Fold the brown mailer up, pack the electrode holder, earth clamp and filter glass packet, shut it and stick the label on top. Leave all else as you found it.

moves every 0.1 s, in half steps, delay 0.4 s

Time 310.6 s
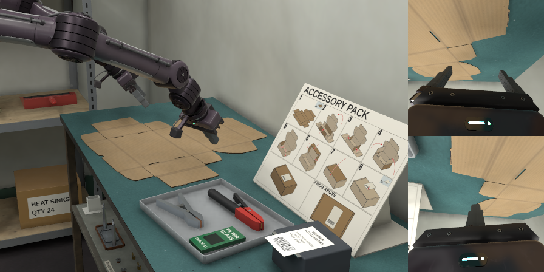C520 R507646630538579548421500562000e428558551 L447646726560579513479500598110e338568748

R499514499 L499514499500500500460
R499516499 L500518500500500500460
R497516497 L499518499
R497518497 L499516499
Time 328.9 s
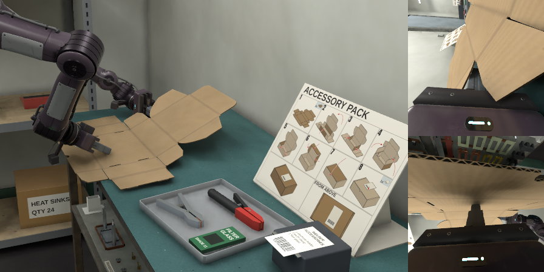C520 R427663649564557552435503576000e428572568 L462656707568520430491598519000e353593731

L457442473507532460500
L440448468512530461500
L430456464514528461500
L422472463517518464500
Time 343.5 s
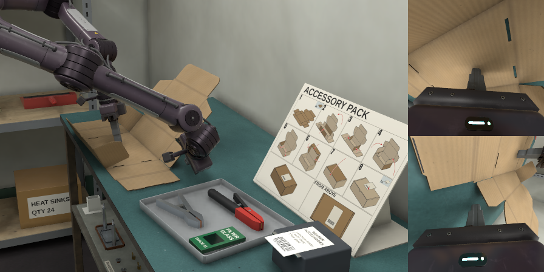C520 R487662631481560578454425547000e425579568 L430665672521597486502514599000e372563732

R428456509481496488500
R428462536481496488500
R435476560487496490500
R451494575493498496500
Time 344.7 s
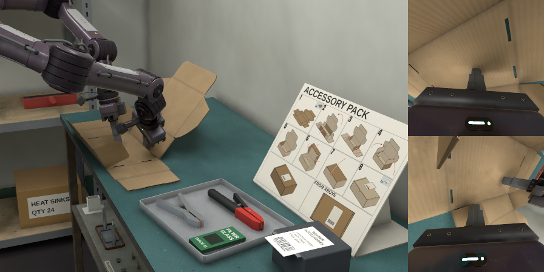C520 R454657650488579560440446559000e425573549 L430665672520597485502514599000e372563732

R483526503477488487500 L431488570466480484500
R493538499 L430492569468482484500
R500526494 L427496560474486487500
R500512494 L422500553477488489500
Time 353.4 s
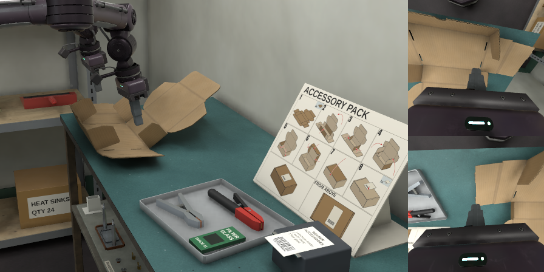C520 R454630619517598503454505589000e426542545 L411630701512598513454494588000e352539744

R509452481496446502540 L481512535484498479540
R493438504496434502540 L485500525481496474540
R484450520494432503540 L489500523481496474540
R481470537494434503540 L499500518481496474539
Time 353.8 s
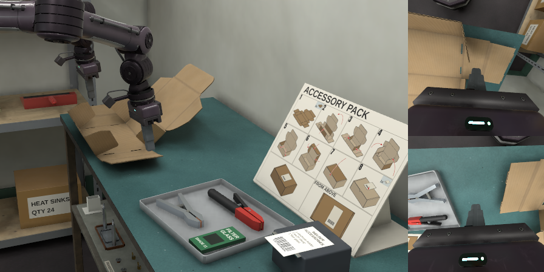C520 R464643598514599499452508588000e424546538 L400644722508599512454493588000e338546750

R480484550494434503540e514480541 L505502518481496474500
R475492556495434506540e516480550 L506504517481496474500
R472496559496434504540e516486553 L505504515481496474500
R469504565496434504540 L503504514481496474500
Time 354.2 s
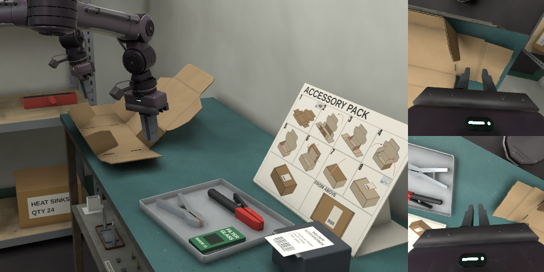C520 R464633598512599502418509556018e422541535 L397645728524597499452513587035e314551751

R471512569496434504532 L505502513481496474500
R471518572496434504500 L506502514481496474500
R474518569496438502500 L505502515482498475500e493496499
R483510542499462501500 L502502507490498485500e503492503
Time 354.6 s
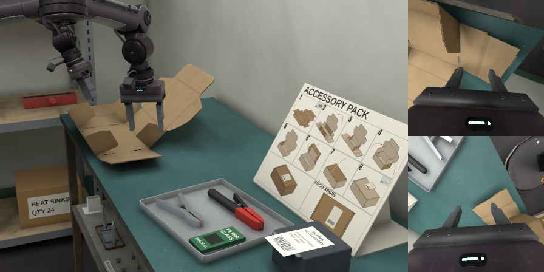C520 R459630611507600503401507508075e425537545 L399647733543589486454535582059e300554747

hold
hold
R498498493501500499500 L498496496500500500500
hold
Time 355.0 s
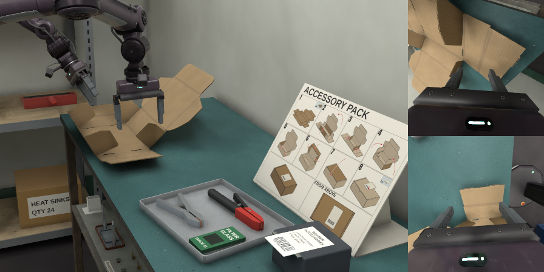C520 R453634627503600501409503458107e429537561 L400648736560576474461555574059e294554745

hold
hold
hold
hold
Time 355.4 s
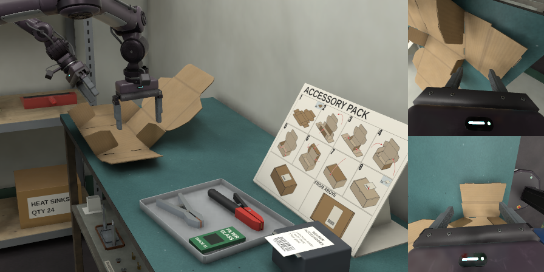C520 R453634628503600502411503454107e429537562 L400648736562574473462557573059e294554745

R500498494
hold
hold
hold
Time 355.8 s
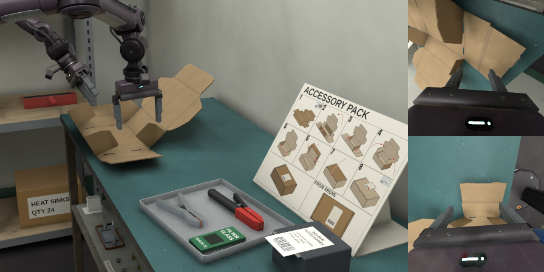C520 R453634629503600502411503454107e429537562 L400648737562574473462557573059e294554745

R500498489501526499460 L495486511510504512460
R499498477503554497460 L488472524519508526460
R501498470503562497460e499510480 L488466527524508530460
R502498472501562496460e498504482 L487468529524508530500
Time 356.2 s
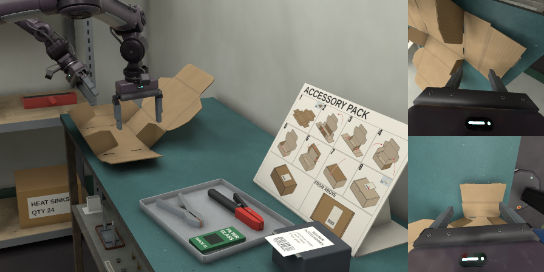C520 R453634628503600502411503454107e429537562 L400648737562574473462557573059e294554745

R501498473501562496460e498504482 L487472532524508530460
R501498476503562497460 L485474533525508532465
R501500476503562497460e498500487 L488478530525508532500
R502500472501562496460e497492492 L487488529524508530500
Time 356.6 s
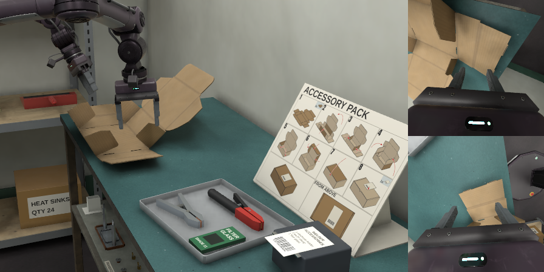C520 R453634624506600501401506490082e429538557 L398643742546587482457539581042e296553746

R502504472501562496461e498500490 L488512527521506528500
R501512473503562497500e500512489 L489538523518506525500
R502526474503560497500 L491552516515506519500
R503544473501560496500 L492556512512504514500
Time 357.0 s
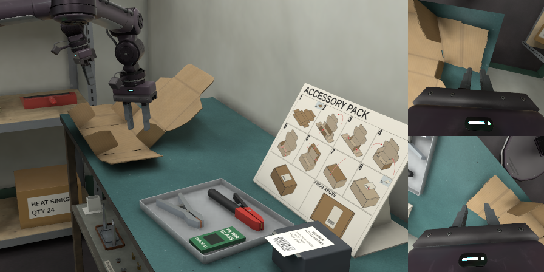C520 R454634619509600499408508538032e428539553 L396638750524597497456514589011e305552749

R505570474501556496500 L495556506510502510500
R505590480503546497500 L497556500506502505500
R501594493501526499500 L500554494503500503500
R497582503501510499500 L501548493501500501500
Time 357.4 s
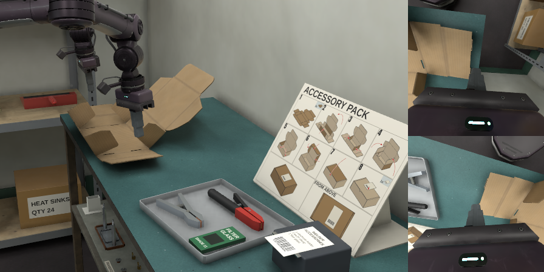C520 R455639613511599496436510576000e428541550 L394647754508599508460495591000e318552751

R494548503 L500528494
hold
L498496496
R499498499
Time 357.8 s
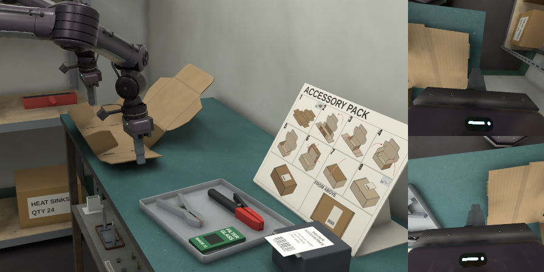C520 R456658611511599494460510591000e429552552 L394660755503599512461490591000e326554751

hold
R499502499 L499502499
R499516499 L497516497
R499528499 L496526496
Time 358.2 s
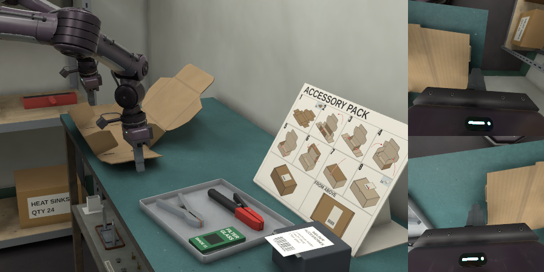C520 R455662611511599494461510591000e429556553 L394662754503599512461490591000e327555751

R499520499 L498518496
R500506500
R496504507 L502506489
R492504514 L507506481
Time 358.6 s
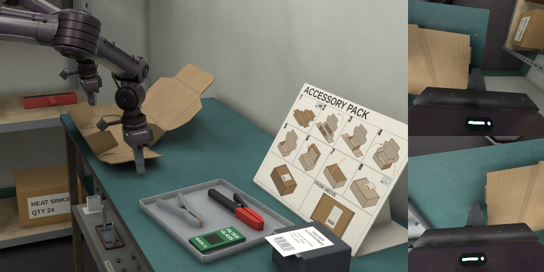C520 R455665611511599494461510591000e429557554 L393665754503599512461490592000e328555751

R492504517 L506506479
R493502510 L505502483
R495488509 L505488483497500497500
R496470504503500500500 L504472487
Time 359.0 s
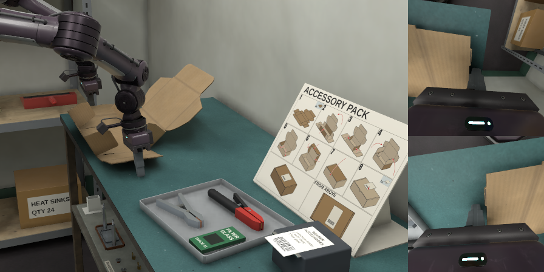C520 R455666612511599494461510591000e429559555 L393666754503599513460489591000e329556751

R495458506503500497500 L504458487498500496500
R493454507503500497500 L502452486e490486502
R490440513503500497500e501468499 L507438481500500497500e492480503
R489426523504500498500e503462503 L509426476500500494500
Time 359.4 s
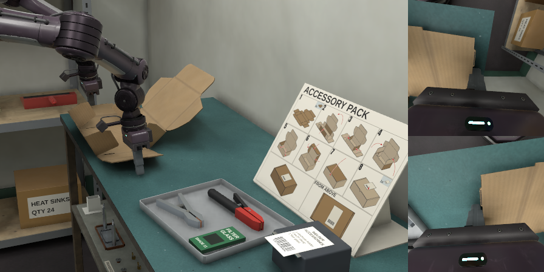C520 R454664613511599494460510591000e429559556 L394664752503599513460490591000e329556751

R484422532504500498500e502464510 L513424466500500494500e490490499
R479428540504500496500 L517428456500500494500e506492500
R475436550504498496500 L522434444e520486497
R472444556e503466544 L528440438498500496500e533484500
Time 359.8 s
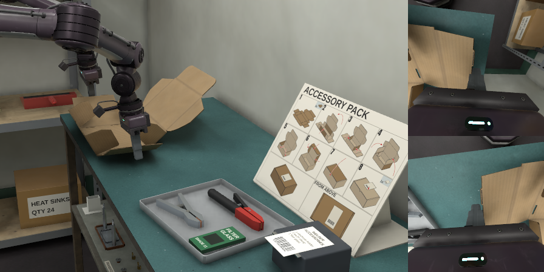C520 R453652616513599496460509591000e429553554 L396652749506599512460491591000e325553751

R471452563504500498500e500458555 L529452434500500494500
R468460569506500497500e499470559 L529462428
R464472570504500496500 L532470423498500496500
R471482560503500497500 L528482433498500496500e555482491
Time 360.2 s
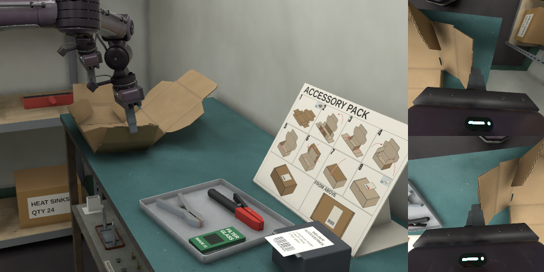C520 R448637627516599499460507591000e429546557 L400637739510599512460493591000e324550751

R497500500500500500500 L498500496500500500500e507488498
R529518434497500503500 L472516562500500503500e456504506
R538536407497500503500 L457534586500500506500e441518507
R537548408497500503500 L457546583500500506500e453518503
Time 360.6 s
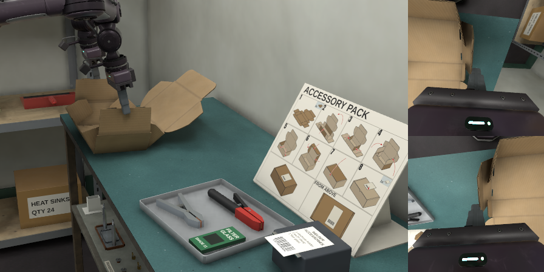C520 R442629642518598502460506591000e430539569 L407630723513598511460495591000e334547750

R536558415496500504500 L463558580500500506500
R533558424496496504500 L467562573500500503540
R521508451496472504500 L475540553493498493540
R505452480496446504540e492464482 L484510534484496482540
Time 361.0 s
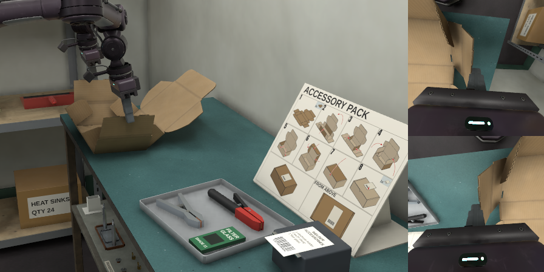C520 R447635630516599500460507591000e430540562 L401635736511599511460494591000e328548751

R494436503496436502540e494456500 L488498524479496475540
R488452519494434503540e498466514 L491500522478496474540
R484470537496432504540e502480535 L499502518479496475536
R483484550496432504540e504482548 L506502517479496475500
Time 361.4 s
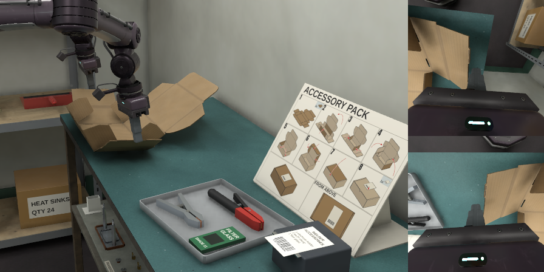C520 R454640617513599499446508584000e428544552 L396646750512599507459499591002e319551751

R481492559496434504540 L508502515479496475500
R481496561496434504540 L506502514479496475500
R481502567496434504540 L506502514479496475500
R482510574496434504540 L506502514479496475500
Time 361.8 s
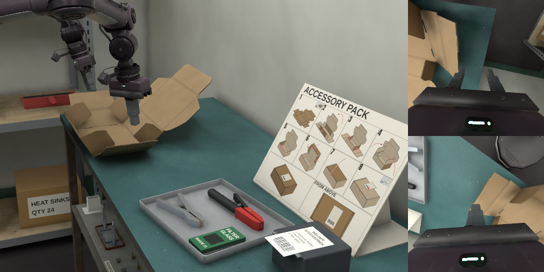C520 R450631623510599502411508546000e427536553 L395646755531595491458522588058e306553749

R484518578496432504540e493502595 L505504513479496475500
R487518573496438504540e487502592 L506502514481496477500
R491508544499464501536 L502500507488498486500
R498502511500488500500
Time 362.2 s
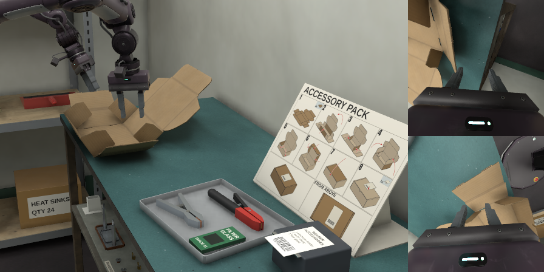C520 R447631638505600502400505496049e429534567 L397647759548585477462544582059e300553747

hold
L500496494501500499500
R497498497
hold
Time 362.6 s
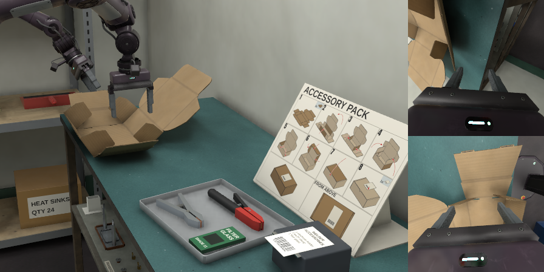C520 R445634652502600500408502460106e427534584 L398648762559574469467558575059e300554747

hold
hold
L498496496
hold
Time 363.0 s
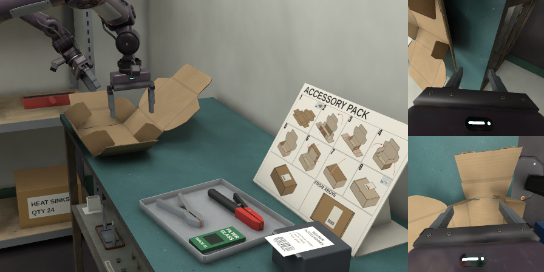C520 R445634651502600501408502460107e427534584 L398648761560574469467557575059e300554747

L497496497
hold
hold
hold
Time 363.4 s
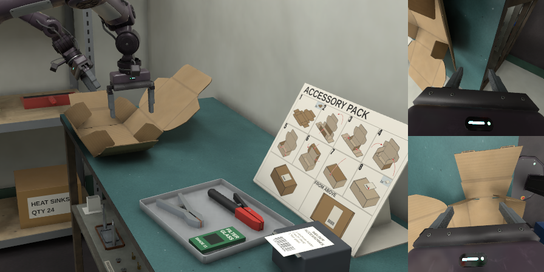C520 R445634651502600500408502460107e427534584 L398648762560574469467557575059e300554747

R496508496499500504500 L500498497500500500505
R493518496496500510500
R493522496495500514500
R496520496496500513500
R496524496497498506500 L497496497
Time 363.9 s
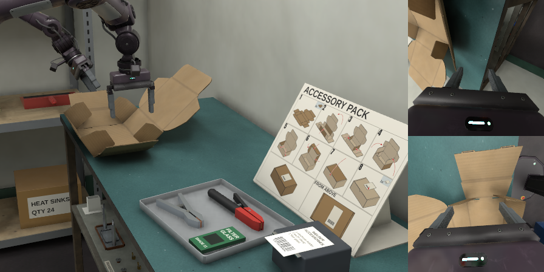C520 R445634651502600500408502460107e427534584 L397648762560574469467557575059e300554747

R494526495499500501500 L497500494
R486514492 L492518482
R474506487 L490540466
R471504487499498504500 L502544460
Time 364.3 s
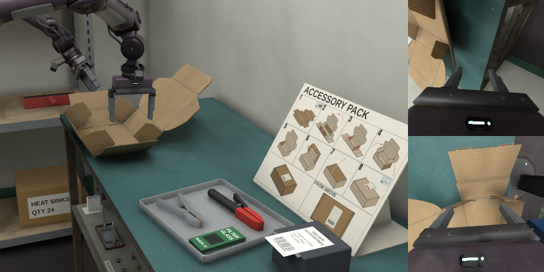C520 R444639651493600497409493460107e427538588 L398648762560574469467558575064e300554747

R474506487 L512536461
R483512489503500494500 L509520476
R491516495508500483481
R493516499508500486500
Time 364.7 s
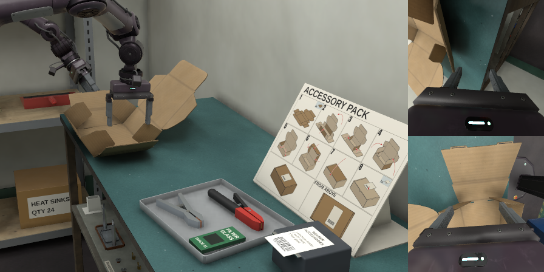C520 R441642650493600497409493460107e427540587 L396653758559574469467557575064e301554747

R493514502503500494466
R492516503
R489518503500500500460
R493520502501500501467
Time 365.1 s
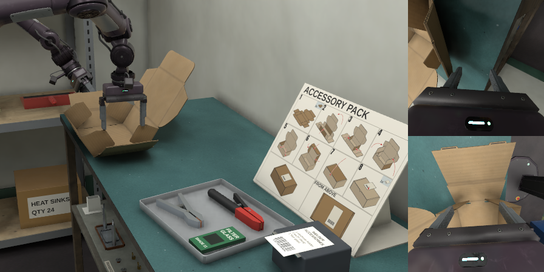C520 R438643648500600500408499460107e428540583 L398658753560574469467558575064e304554748

R494518500501500501469
R494516500
R496514502501500499490
R494514500
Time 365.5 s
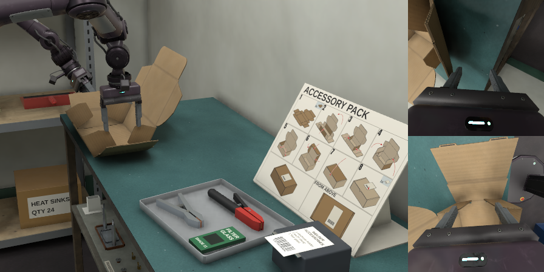C520 R437644649502600500408502460081e428540583 L398658753560574469467558575064e304554748

R494514500
Re498504511
hold
hold
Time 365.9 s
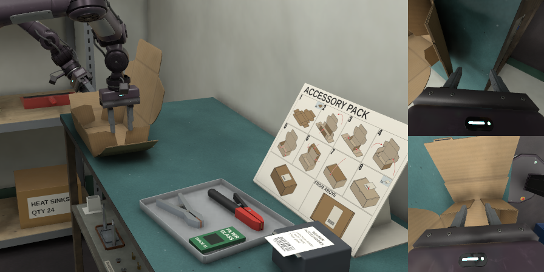C520 R437647650503600501408503460041e428542584 L398658753560574469467557575064e304554748

L500498497
hold
hold
L507468484500500500516
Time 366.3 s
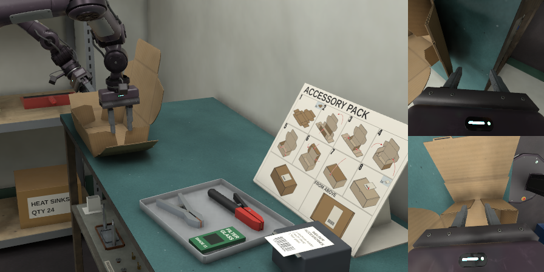C520 R437647650503600501408503460041e428541584 L398658753560574469467557575064e304554748

L515438467
L518434454
L522442447
L528448438500500500500
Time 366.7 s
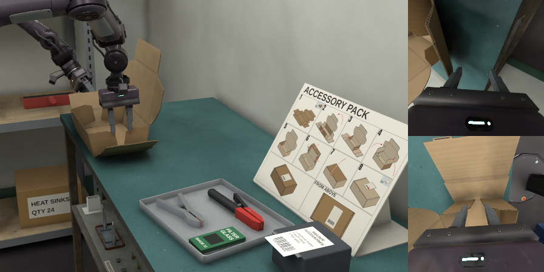C520 R437647650503600501408503460041e428541584 L398658753560574469467558575064e304554748

L531456435
L531468433
L532478428
L533488424
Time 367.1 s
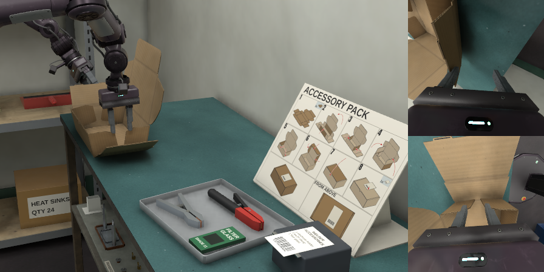C520 R437647650503600501408504460041e428541584 L402645744560574470467557575080e297554746

R496514499500498503489 L532498425
R494518500 L528512435
R493524502499500504479 L524524446
R493528504 L521530448
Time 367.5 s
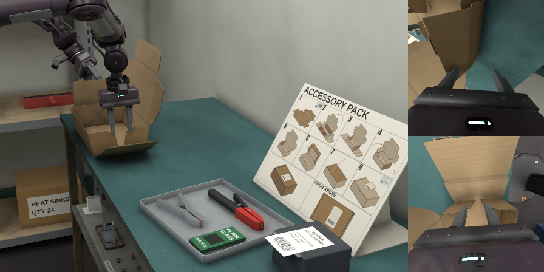C520 R437647650503600501408503460041e428541584 L409637729560574470467557575080e298553747

R494526503499500504500 L520530453501500501496
L510524469511500505500
L505520486523502511492
L501518496529500513500
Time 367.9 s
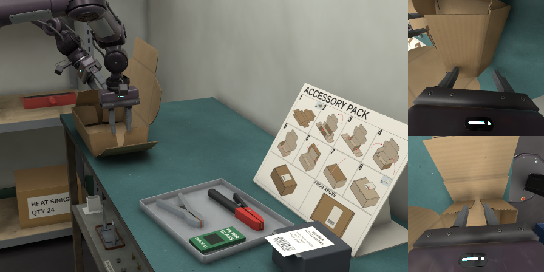C520 R436648650502600501408502460027e428542585 L415640715560574470467557575080e307553749

L501518493529500513496
L503518494527502515500e562496501
L503518494527502515496e567494502
L501520499527500512500e565496498
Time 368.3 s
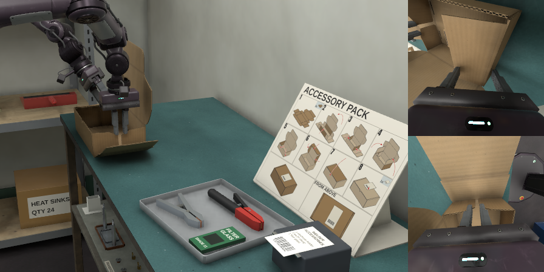C520 R436649651500600501408501460017e428543586 L417645709557579477465549580073e317554751

L500520497526500513495
L500518500527500515500
L501518499524502512494
L500522503516502507500
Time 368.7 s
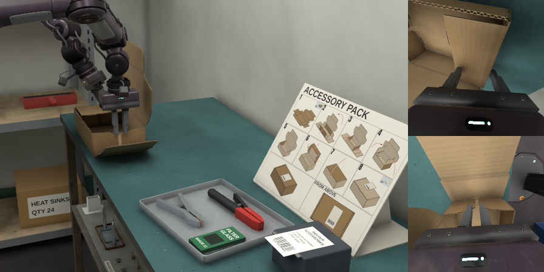C520 R436649651500600501408501460017e428543586 L417649709548588496461525588066e329554751

L500530503504500501488
L497534506
L496536502497500500490
L496534504499500501500
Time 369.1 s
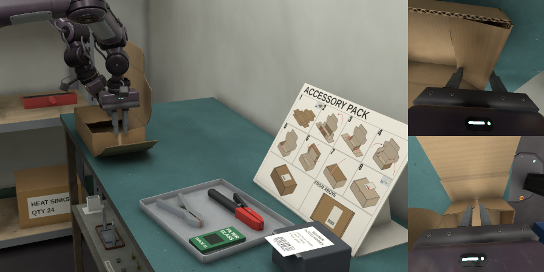C520 R436649651500600501408500460017e428543586 L417652709539591515460502591057e345553748

L499532501499500501496
L499518501
hold
hold
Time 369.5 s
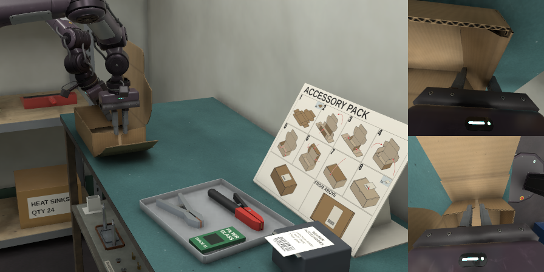C520 R436649651500600501408501460017e428543586 L416658711539590518459500591040e346556748

hold
L499502501500500500490
L497502506500500500490
L499502504500500500490
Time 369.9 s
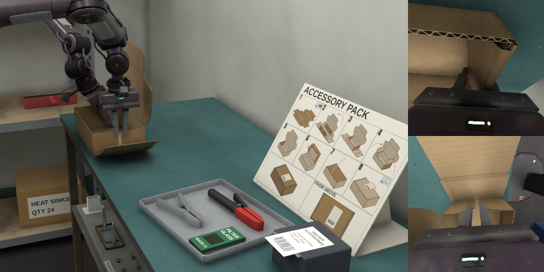C520 R436649651500600501408500460017e428543586 L416662712539591517460500591037e346557748

L496502507500500500490
L496502510501500501490
L495502511503500503490
L496504510503500503490
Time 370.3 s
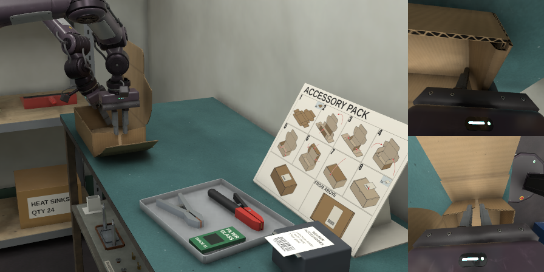C520 R436649651500600501408500460017e428543586 L416662712539591517460500591030e345557748

L495504509504500501490
L496504507504500501490
L497506506504500504490
L497506506504500504491
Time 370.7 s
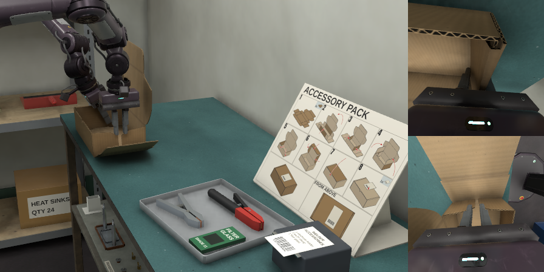C520 R436649651500600501408500460017e428543586 L415661713540591516460502592023e342557749

L497506503503500503492
L497506503503500503493
L500506500501500501495
L500506497501500501495
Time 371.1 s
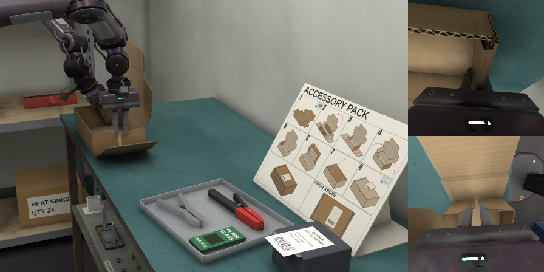C520 R436649651500600501408501460017e428543586 L415661714540590516460502592015e341557749

L500506497500500500495
hold
hold
L500512497500500500507
